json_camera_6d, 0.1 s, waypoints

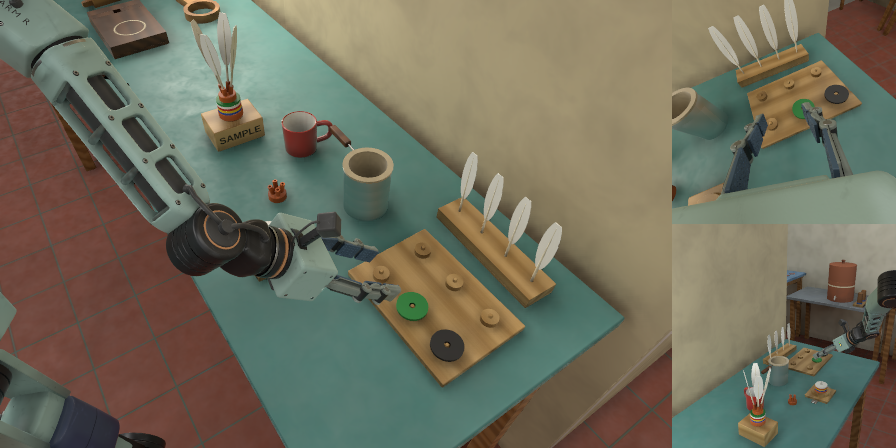R 58 71 732, 72 19 67, 38 70 -61, 64. Base. Camera 693, 0 -66 -75
{"arm": {"position": [0.058, 0.071, 0.732], "rotation": [0.583, -0.690, -0.429, 0.382, 0.698, -0.605], "gripper": 0.064}, "base": [0.000, 0.000, 0.000]}

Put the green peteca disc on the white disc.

{"arm": {"position": [0.101, 0.103, 0.738], "rotation": [0.599, -0.645, -0.476, 0.279, 0.724, -0.630], "gripper": 0.064}, "base": [0.000, 0.000, 0.000]}
